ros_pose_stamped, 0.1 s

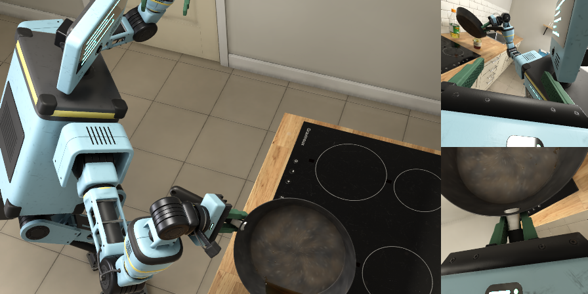R 338 -645 260, 77 2 -64, -61 -25 -75, 25. L 417 42 366, -47 -88 -7, -88 46 12, 110. Camera 69 -1307 1438, 21 59 -78, 91 -40 -5
right_pose: {position: {x: 0.3377, y: -0.6448, z: 0.2603}, orientation: {x: -0.718, y: 0.551, z: -0.330, w: 0.268}}
right_gripper: {position: 0.0247}
left_pose: {position: {x: 0.4167, y: 0.0417, z: 0.3663}, orientation: {x: 0.415, y: -0.602, z: 0.316, w: 0.604}}
left_gripper: {position: 0.1100}

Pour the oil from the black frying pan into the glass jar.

right_pose: {position: {x: 0.3361, y: -0.6450, z: 0.2640}, orientation: {x: -0.716, y: 0.544, z: -0.345, w: 0.268}}
right_gripper: {position: 0.0002}
left_pose: {position: {x: 0.4163, y: 0.0425, z: 0.3664}, orientation: {x: 0.415, y: -0.602, z: 0.316, w: 0.604}}
